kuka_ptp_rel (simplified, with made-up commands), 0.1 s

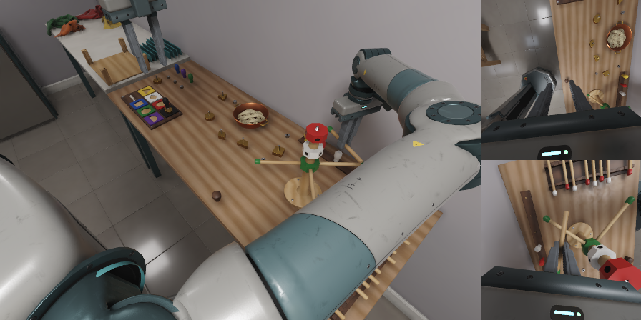R joints 97 29 -108 63 -78 80 -20, 759 -276 236, -2 0 -100, -78 62 1, 11. L joints 128 42 -104 108 120 -93 136, 521 210 498, 0 0 -100, 95 -31 0, 44. Torso joints 762. Base. Camera 113 -325 803, 56 38 -74, 52 -85 -5

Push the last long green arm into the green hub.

R: PTP_REL {A1 -1.24, A2 -4.35, A3 -0.47, A4 -5.98, A5 1.08, A6 0.01, A7 2.31}
R: GRIP(0.0)
L: PTP_REL {A1 -0.03, A2 0.02, A3 -0.02, A4 0.10, A5 -0.04, A6 0.07, A7 0.06}
